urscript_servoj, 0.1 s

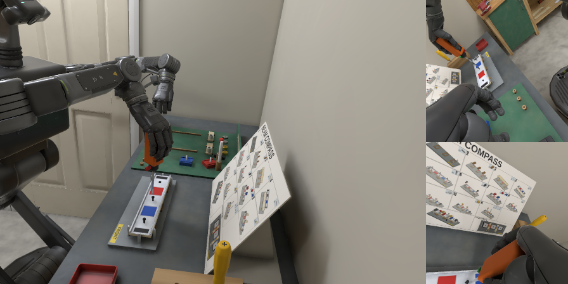R joints 111 15 -90 96 70 -95 93, 510 1 208, 2 1 -100, 97 -25 1, 35, tips 15 21 124, 21 72 126, 4 72 126, -12 71 121, -28 68 109. L joints 101 89 -84 115 124 -78 -49, 339 337 162, 0 -1 -100, -26 97 -1, 25, tips 15 -26 125, 24 -67 125, 6 -67 125, -10 -40 66, -21 -39 59. Torso joints 266. Base. Camera 846 -651 593, -23 87 -43, 94 31 11
servoj([1.9425, 0.2580, -1.5740, 1.6671, 1.2143, -1.6525, 1.6314]) # right
rq_move(161) # right
set_thumb([0.015, 0.021, 0.124]) # right
set_index([0.021, 0.072, 0.126]) # right
set_middle([0.004, 0.072, 0.126]) # right
set_ring([-0.012, 0.071, 0.121]) # right
set_little([-0.028, 0.068, 0.109]) # right
servoj([1.7651, 1.5607, -1.4583, 1.9985, 2.1636, -1.3578, -0.8619]) # left
rq_move(188) # left
set_thumb([0.015, -0.026, 0.125]) # left
set_index([0.024, -0.067, 0.125]) # left
set_middle([0.006, -0.067, 0.125]) # left
set_ring([-0.010, -0.040, 0.066]) # left
set_little([-0.021, -0.039, 0.059]) # left
set_torso([0.266])
set_base([0.000, 0.000, 0.0000])

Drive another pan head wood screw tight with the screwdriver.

servoj([1.9384, 0.2491, -1.5759, 1.6552, 1.2099, -1.6496, 1.6288]) # right
rq_move(202) # right
set_thumb([0.014, 0.065, 0.106]) # right
set_index([0.020, 0.045, 0.117]) # right
set_middle([0.005, 0.058, 0.121]) # right
set_ring([-0.012, 0.061, 0.118]) # right
set_little([-0.028, 0.067, 0.109]) # right
set_thumb([0.015, -0.027, 0.124]) # left
set_base([0.000, 0.000, -0.0001])
